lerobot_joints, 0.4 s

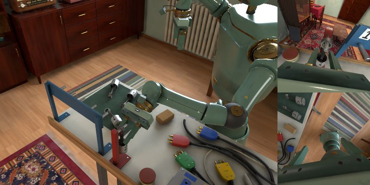R joints 134 5 -96 88 -90 107 -134, 406 56 1139, 0 0 -100, 0 -100 0, 110. L joints 69 48 -57 83 35 -98 108, 665 506 993, 58 69 -42, 76 -65 -1, 35. Torso joints 282. Camera 648 1024 1606, -6 -78 -62, -100 5 3
{"right_j1.pos": 133.6, "right_j2.pos": 5.3, "right_j3.pos": -96.2, "right_j4.pos": 87.9, "right_j5.pos": -89.6, "right_j6.pos": 106.8, "right_j7.pos": -133.5, "right_grip.pos": 100, "left_j1.pos": 69.1, "left_j2.pos": 48.2, "left_j3.pos": -56.9, "left_j4.pos": 82.8, "left_j5.pos": 35.2, "left_j6.pos": -98.0, "left_j7.pos": 107.6, "left_grip.pos": 32, "t1.pos": 282.5}

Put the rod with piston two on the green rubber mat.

{"right_j1.pos": 133.6, "right_j2.pos": 5.3, "right_j3.pos": -96.3, "right_j4.pos": 87.8, "right_j5.pos": -89.6, "right_j6.pos": 106.8, "right_j7.pos": -133.6, "right_grip.pos": 100, "left_j1.pos": 69.1, "left_j2.pos": 48.3, "left_j3.pos": -56.9, "left_j4.pos": 82.6, "left_j5.pos": 35.0, "left_j6.pos": -97.6, "left_j7.pos": 107.4, "left_grip.pos": 0, "t1.pos": 282.5}
